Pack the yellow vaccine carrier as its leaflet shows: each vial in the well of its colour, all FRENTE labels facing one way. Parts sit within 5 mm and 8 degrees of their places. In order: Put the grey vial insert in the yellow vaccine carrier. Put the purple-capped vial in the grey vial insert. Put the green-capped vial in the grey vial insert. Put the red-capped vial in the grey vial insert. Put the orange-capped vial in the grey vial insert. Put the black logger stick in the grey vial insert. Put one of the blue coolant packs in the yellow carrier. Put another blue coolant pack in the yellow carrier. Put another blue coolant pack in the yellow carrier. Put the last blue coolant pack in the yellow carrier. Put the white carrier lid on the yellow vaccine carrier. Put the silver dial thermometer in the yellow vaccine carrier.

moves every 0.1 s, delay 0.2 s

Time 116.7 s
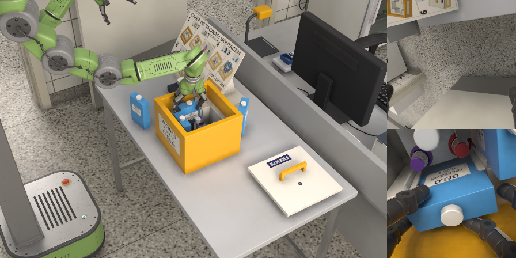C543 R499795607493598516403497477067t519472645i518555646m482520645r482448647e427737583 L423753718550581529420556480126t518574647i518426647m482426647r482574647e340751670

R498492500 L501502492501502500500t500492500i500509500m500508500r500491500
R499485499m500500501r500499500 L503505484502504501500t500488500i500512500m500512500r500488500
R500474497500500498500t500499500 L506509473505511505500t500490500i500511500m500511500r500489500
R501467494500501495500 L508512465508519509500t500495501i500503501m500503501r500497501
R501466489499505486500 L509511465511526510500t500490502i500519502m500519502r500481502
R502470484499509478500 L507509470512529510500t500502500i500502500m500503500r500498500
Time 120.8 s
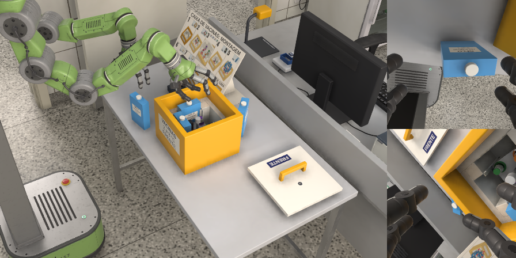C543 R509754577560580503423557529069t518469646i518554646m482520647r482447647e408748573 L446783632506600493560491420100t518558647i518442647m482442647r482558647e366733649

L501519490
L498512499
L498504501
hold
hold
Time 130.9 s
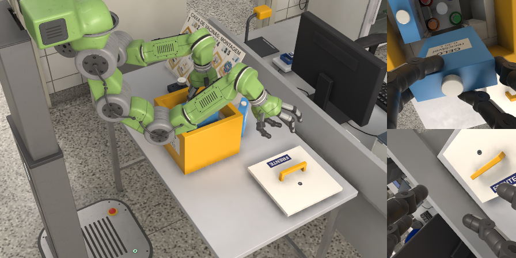C543 R575754530560580503423557529069t518469646i518554646m482520647r482447647e474749526 L513764575509599505597490523047t519547646i518485645m482454646r482514645e436721594

hold
L499497499499502500500
L501497499499503501500
L501500499
L499503500500501500500
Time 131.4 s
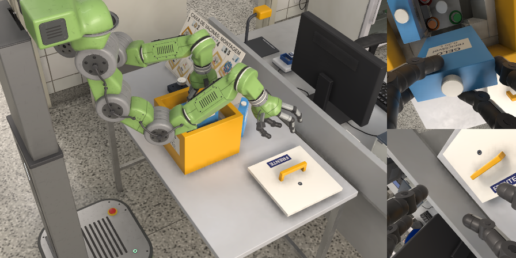C543 R575754530560580503423557529069t518469646i518554646m482520647r482447647e474749526 L513764574509600504597490522047t519547646i518484645m482454646r482514645e436722594

L498504500
L498503500
L497502498
L496502495
L497502496
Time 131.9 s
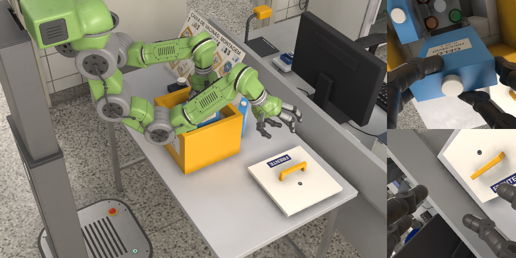C543 R575754530560580503423557529069t518469646i518554646m482520647r482447647e474749526 L514767574508600504597491520047t519547646i518485645m482454646r482514645e436723594

L498504499
L499506503499500501500
L500508506497500501500
L501511508495500502500
L502513510493500502500
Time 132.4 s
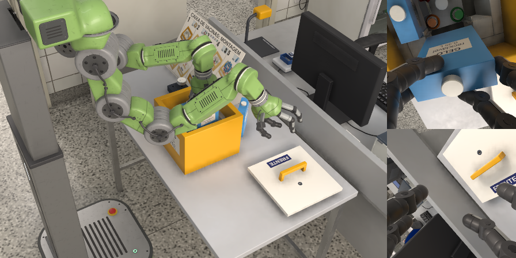C543 R575754530560580503423557529069t518469646i518554646m482520647r482447647e474749526 L513770573508600503598492520047t519547646i518485645m482454646r482514645e436724594

L502517511492501502500
L501519510493500502500
L500522506494500500500
L499523503495500498500
L497524501496500498500
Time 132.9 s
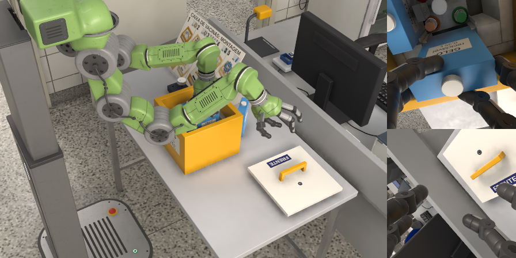C543 R575754530560580503423557529069t518469646i518554646m482520647r482447647e474749526 L515779578503600492598498521047t519547646i518484645m482454646r482514645e438728598

L497522501496500498500
L498519501497500498500
L499516500497500497500
R499499500 L499510500
L498507500
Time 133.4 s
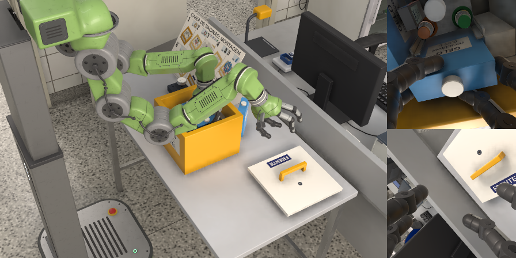C543 R575754530560580503423557529069t518469646i518554646m482520647r482447647e474749526 L515791578506599486598497521047t519548646i518484645m482454646r482515646e435735601

L499503500
hold
hold
L498499500
hold
hold
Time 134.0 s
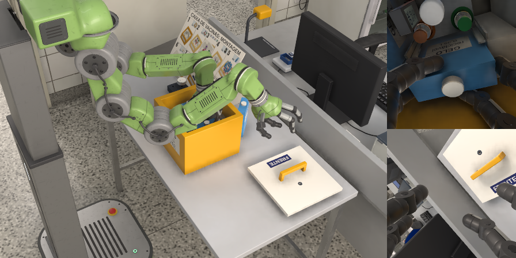C543 R575754530560580503423557529069t518469646i518554646m482520647r482447647e474749526 L515794578507599485598496520047t519548646i518485645m482454646r482515646e434737601

Lt500508499i500497499m500494499r500503499
Lt500510499m500493500
hold
Lt500505499i500497499r500503499
Lt500500501i500496500m500499500r500503500
Lt500498501i500496500m500501500r500504500
Lt500497501i500494502r500505501
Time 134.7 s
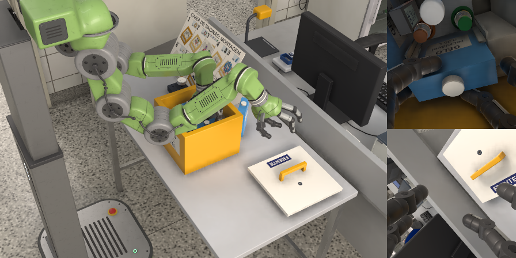C543 R575754530560580503423557529069t518469646i518554646m482520647r482447647e474749526 L515794578508598484598496520059t519557645i518482644m482448646r482518645e434737601

L499501500i500494501r500506501
Li500494501m500501500r500504501
Lt500499500i500498501r500502501
Lt500499500i500501501m500499500
L498499501t500499500m500499500
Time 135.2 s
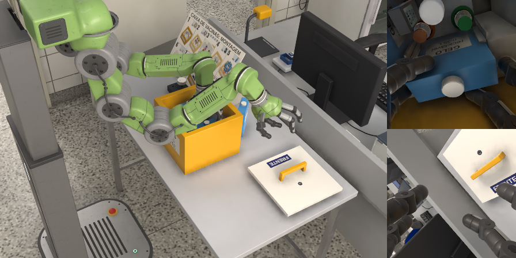C543 R575754530560580503423557529069t518469646i518554646m482520647r482447647e474749526 L515795578508598484598496521064t519555646i518474645m482448646r482524646e434737601

R498499502t500491500i500485500m500520500r500513500 L498497501i500502501r500499500
R496501508t500486500i500491500m500526500r500508500 L499490500t500499500
R494504517501501501500t500482500i500499500m500528500r500499500 L499481500
R490508531504505502500t500482500i500511500m500523499r500489500 L498469503500500498500
R487511542508510504500t500486500i500513500m500516499r500487500 L496460511501500496500
R485514550514515505500 L491461526502500488500
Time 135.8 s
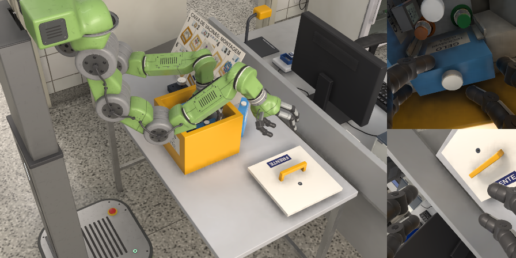C543 R574755533560580503423556529074t518456646i518546647m482542647r482454647e473749528 L515791577508598484598496521062t519553646i518475647m482448646r482525646e434736601

R484514553520520505500i500504500 L487467540504500481500
R483514553524522504500 L483477550507499477500
R483514550526522503500 L482483554509498476500
R485515550526521503500 L482488555509497477500
R485516551526521505500 L483490555509496480500
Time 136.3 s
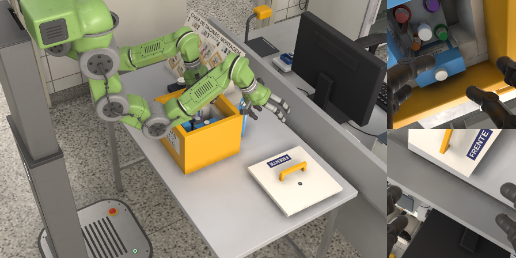C543 R568762558556583509433538563100t518442647i518558647m482558646r482442647e469750535 L512774592532594489594471520062t519553646i518476647m482448646r482524646e419741607

R486515552522522509500 L485491556509496487500
R486516553517522514500 L486491557509496495500
R487515554510522519500 L487491556508495499500
R487516553504523523500 L486491556508495501500
R488518551498522525500e519480524 L486490556508496502500e499493507
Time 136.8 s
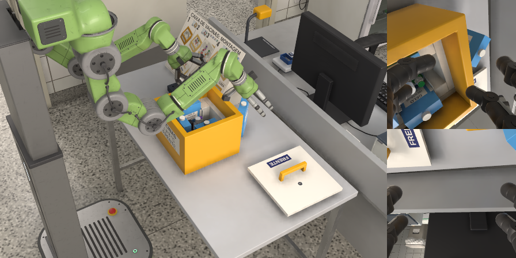C543 R561770585552583520463501593101t518442646i518558647m482558646r482442647e466751541 L505768621557582504580443519062t519553646i518476647m482448646r482524646e399748612

R488522548493520524500e536463547 L485490556508496503500
R490528541490516521500e534459545 L484490556508496503500
R492531532490510516500 L485489556508497502500
R493532516494504509500 L486491555508497503500
R497523505 L486489554508497504500
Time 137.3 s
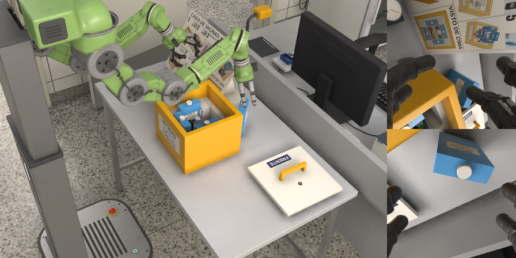C543 R555782610520598502500498600101t518442646i518558647m482558646r482442647e482734562 L499763650554582519581443517062t519553646i518476647m482448646r482524646e399745615

R498513498501500500500 L485489553509497506500
R499504497 L485488553509498506500
L486489554509498505500
L486490555509498503500
L487491553508499502500
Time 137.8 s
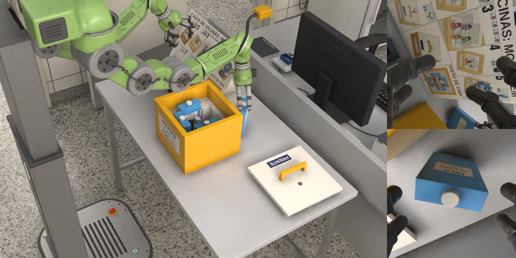C543 R553793614512599496504503600101t518442646i518558647m482558646r482441647e485729567 L492758679547583532584448512062t519553646i518476647m482448646r482524646e404742623

L488491548506499501500
L490493537
L492494524
L496496511
hold
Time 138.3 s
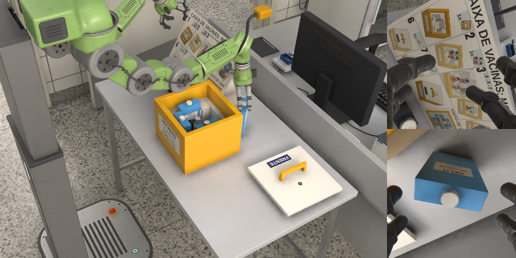C543 R553793614512599497504503600101t518442646i518558647m482558646r482441647e485729567 L486754705543580541586449508062t519553646i518476647m482448646r482524646e408739632

hold
hold
hold
hold
L500500498
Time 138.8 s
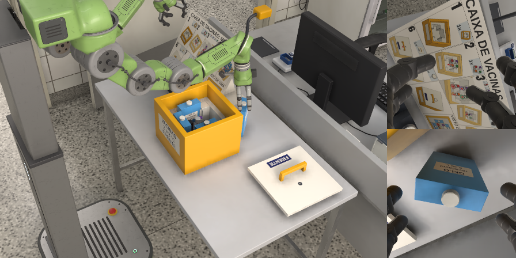C543 R553793614512599497504503600101t518442646i518558647m482558646r482441647e485729567 L485753708543580542586449508062t519553646i518476647m482448646r482524646e408738634

hold
L500499498
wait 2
R499503498t500505500i500498500m500497500r500502500
R500508498t500511500i500493500m500491500r500507500
R500513497t500513500i500489500m500487500r500511500
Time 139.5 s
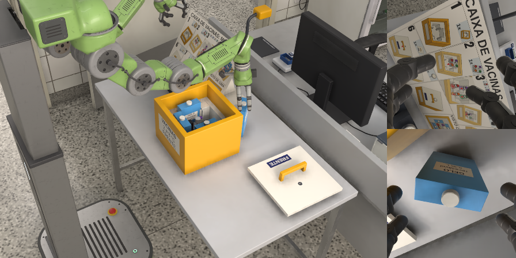C543 R553793614512599497504503600101t518442646i518558647m482558646r482441647e485729567 L486754708543580542586449508062t519553646i518476647m482448646r482524646e408738634

R500515497i500488500m500487500r500512500
R499514498i500488500m500487500r500512500
R499511499t500491500i500488500m500499501r500512500
R498510498i500488500m500500501r500512500
Ri500488500r500512500
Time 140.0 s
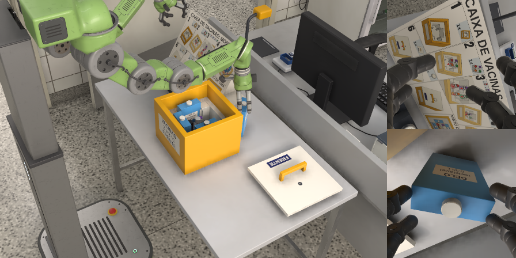C543 R554798614512599497504503600077t518452646i518545647m482546646r482455647e486729567 L486753708543580542586449508062t519553646i518476647m482448646r482524646e408738634

R500500499i500488500m500499500r500512500
Rt500499500i500488500r500512500 L499499498
Ri500488500r500512500
Ri500487500r500513500
Rt500507500i500497499m500498500r500503499
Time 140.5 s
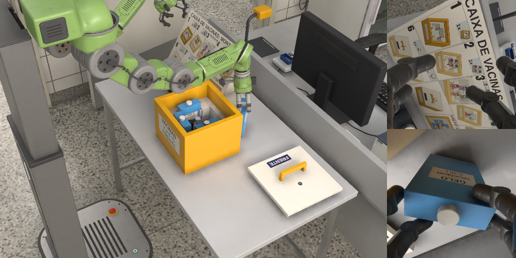C543 R554801614512599497504503600067t518445647i518528647m482547647r482472647e486730567 L486754708543580542586449508062t519553646i518476647m482448646r482524646e408738634

Rt500511500i500496498m500492500r500504498
Rt500515500i500491495m500485499r500509495
Rt500513500i500488495m500483499r500512495
Rm500483498
Rt500514499m500480498
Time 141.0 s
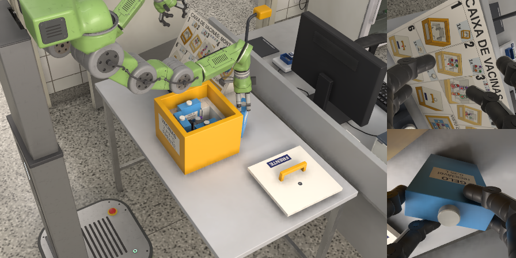C543 R553801613512599497504503600052t519451646i518519646m482546647r482482646e486730567 L486754708543580542586449508062t519553646i518476647m482448646r482524646e408738634

Ri500491498r500508498
Ri500492498m500482498
hold
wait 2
R499498499
hold
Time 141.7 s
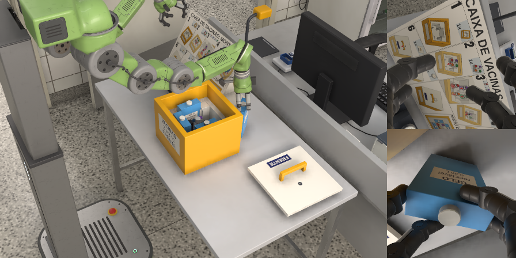C543 R553801613512599497504503600048t519452646i518516645m482545646r482485645e486730567 L486754708543580542586449508062t519553646i518476647m482448646r482524646e408738634

hold
R499491498
R500483498
R500469498r500505498
R499457498
R499451499
R499452499
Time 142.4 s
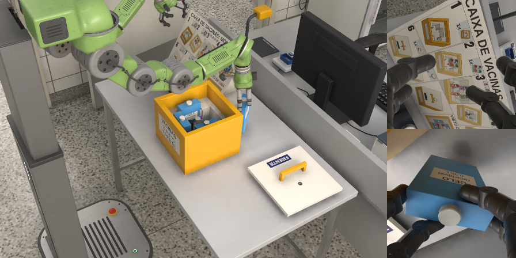C543 R554793613512599497504503600048t519452646i518516645m482545646r482485645e485730567 L486754708543580542586449508062t519553646i518476647m482448646r482524646e408738634

R499462499
R499474499
R499487499
hold
hold
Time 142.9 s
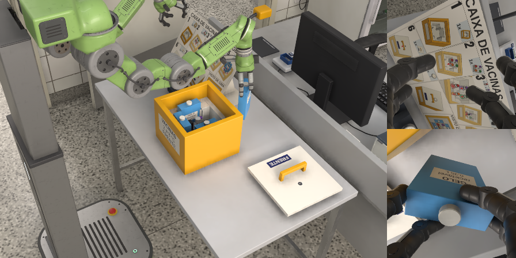C543 R553775613512599497504503600048t519452646i518516645m482545646r482485645e486725567 L486754708543580542586449508062t519553646i518476647m482448646r482524646e408738634

Rt499513499i501493498m501482498r501504499
B500499500
B502493500
B505482500
B508469500
B511457500
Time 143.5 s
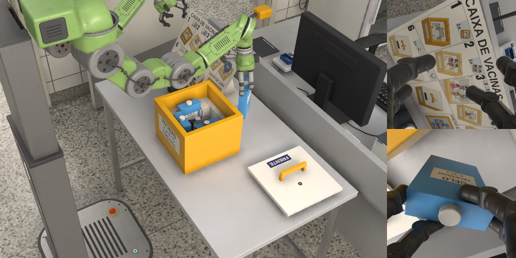C543 R554775613512599496504503600048t519452646i518516645m482545647r482485645e487725567 L486754708543580542586449508062t519553646i518476647m482448646r482524646e409738633

B513448499
L503497495501500500500 B515441499
B516437499
R497497500500500500500i501494498m501482498r501504499 L497499500 B517437500
Ri501494498m501482498r501504499 B516440500
